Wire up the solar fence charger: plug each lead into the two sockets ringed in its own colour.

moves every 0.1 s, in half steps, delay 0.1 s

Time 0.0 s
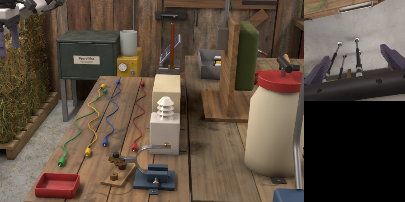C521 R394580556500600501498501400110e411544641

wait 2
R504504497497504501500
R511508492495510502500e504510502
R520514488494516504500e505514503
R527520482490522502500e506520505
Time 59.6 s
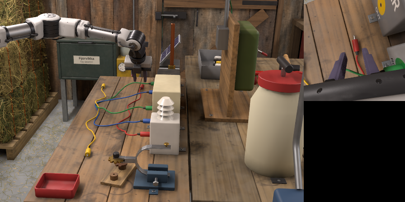C521 R490643688507587549599500487035e397581674

R496504500
R490508502500498500500
R487514504500496500500
R489518508500494500500
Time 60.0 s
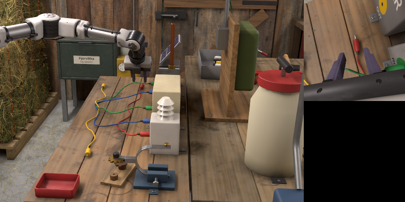C521 R488644688506587549599500488059e396581675

R495522511
R500520513
R502520514
R502520514
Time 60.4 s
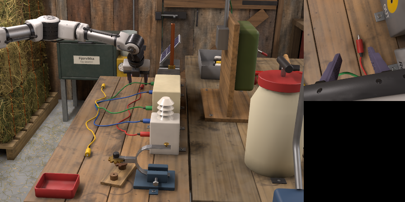C521 R488648691505587550599500490059e396584675

R500518513500498500500
R502514510
R502510505
R501506503
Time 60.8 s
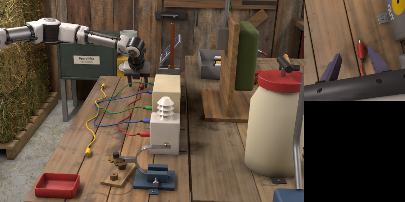C521 R488651693505587550600500491059e397586674

hold
R499500502500500500468
hold
hold
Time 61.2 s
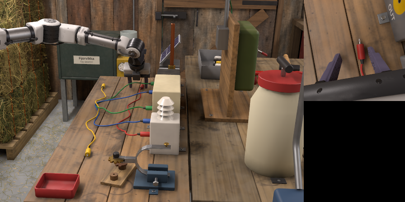C521 R488652693505587550600500491055e396586675

hold
hold
hold
hold
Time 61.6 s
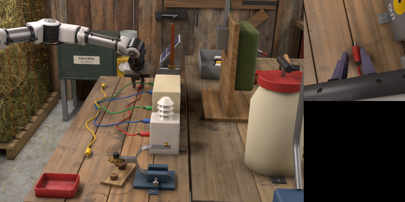C521 R488652693505587550600500491027e396586675

R500504500e500492500
R500512500500500500474e501498498
R500512500
R500508500
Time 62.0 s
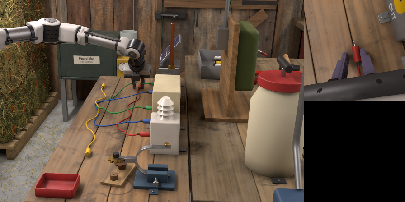C521 R488653693505587550600500491027e397586674

hold
hold
hold
hold
hold
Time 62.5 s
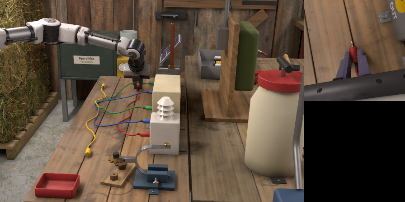C521 R487653693504587550600500491015e397586674

R503492499500506500500
R501474498500512500500
R488440496501522498500
R476420485500530500500e448448536
R474434449500536500500e453450530
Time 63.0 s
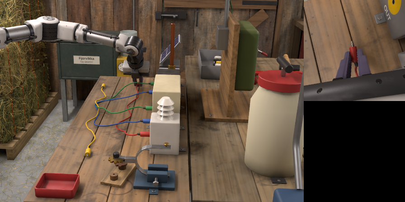C521 R486645692511586549598500479015e390580679

R481466405500538500500e469466518
R485492380500540500500e485482508
R489498376499540502500
R489502376499540502500
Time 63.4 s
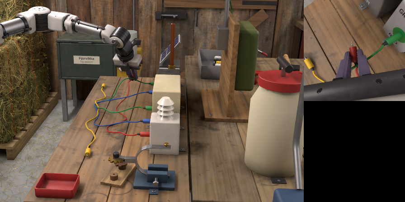C521 R482639673524586545588500453015e386575682

R489502376499540502500e510498494
R489504376497540501500e514492489
R490504374498538499500e522492484
R491504376498538499500
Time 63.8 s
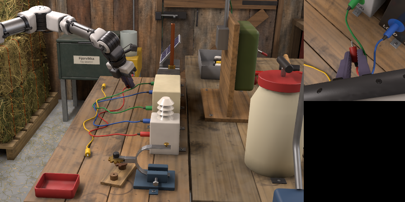C521 R479639647535587536571500430015e389574680

R491504376500540500500
R490504378500540500500e533502474
R489504376500540500500e540498466
R489502376497538501500e541500465
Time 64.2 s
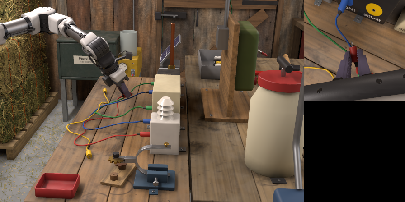C521 R477640622544586525549500413015e396574674

R494504376497538501500e541506463
R516508385500538500500e548510455
R541512397500540500500e551518448
R560512430500540500500e539518459
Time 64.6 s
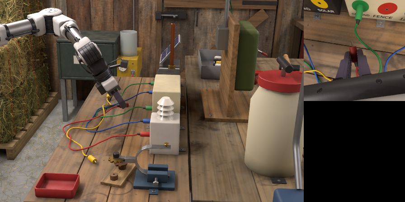C521 R478641597549587512523500403015e405576665

R568514463498538499500e521516477
R557510489498532499500
R537506499499526497500
R518500500501516498500
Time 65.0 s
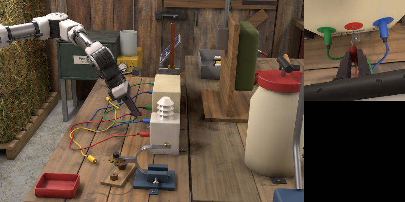C521 R491644589550587497495499400015e408579662

hold
R502500501
hold
hold
hold
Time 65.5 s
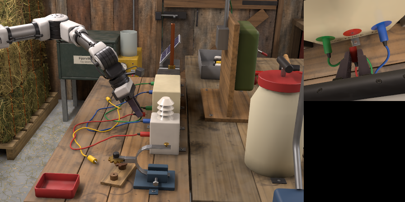C521 R492644589550587496493500400015e408579662

R500502500502500510500
R501504498502498530500
R503502495502498535500
R504500493500500522500
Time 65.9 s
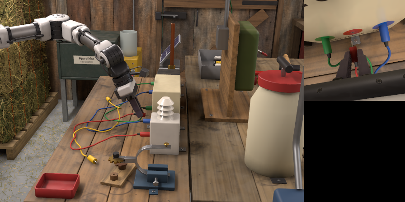C521 R492644589536593498494500400015e412579657

R507498495
R511498497
R512498495
R511500497
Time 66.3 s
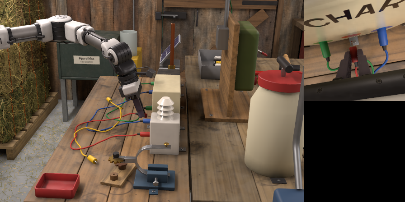C521 R494644587533594498493500400015e413579654

R512500499
R512500499e504492493
R512500499e504492493
R512498499e503498495
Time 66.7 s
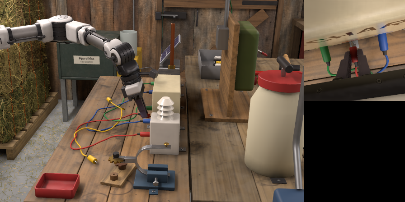C521 R496644587532595498493500400015e414579653

R500500500500500500500
R500500500499500497500
hold
hold
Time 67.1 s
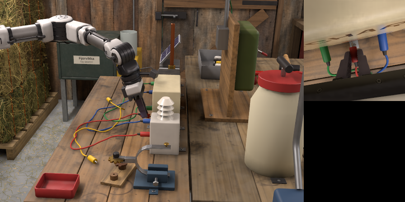C521 R496644587532595498493500400015e414579653

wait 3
R503500499501500498500
hold
R504500500
hold
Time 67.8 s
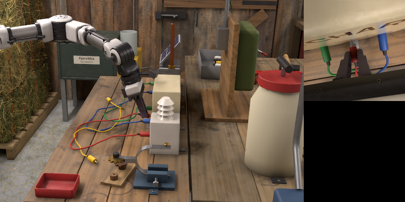C521 R496644587532595498493500400015e414579653

hold
R505500498
R504500500
R506500501
R506498501
R505498498
R505500498
hold
R505502498
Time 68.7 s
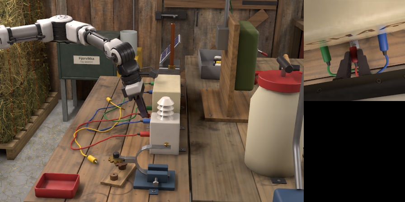C521 R496644587532595498494500400015e414579653

hold
R504504500
hold
R505502503
hold
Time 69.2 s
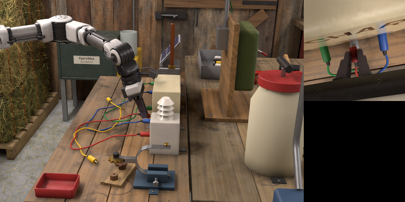C521 R496644587533594498493500400015e414579653

R505500503
R506498505
R507496504
R505494503
hold
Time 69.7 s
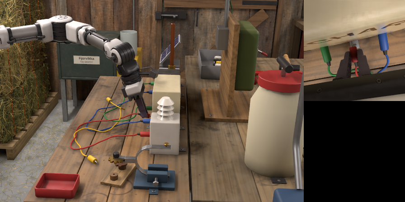C521 R496644588532595498493500400015e414579653

R505496498
R506496496
R505496496
R505500494
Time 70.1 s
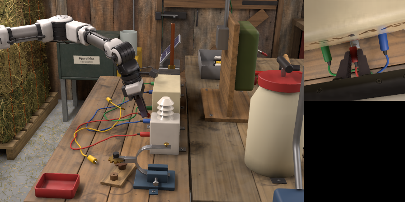C521 R496643588532595498494500400015e414579653

R505502494
R505502494
R505504496
R505506498
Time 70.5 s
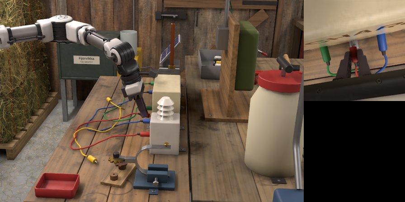C521 R496643587532595498494500400015e415579653

R504508500
R505508503
R506506505
R507504508
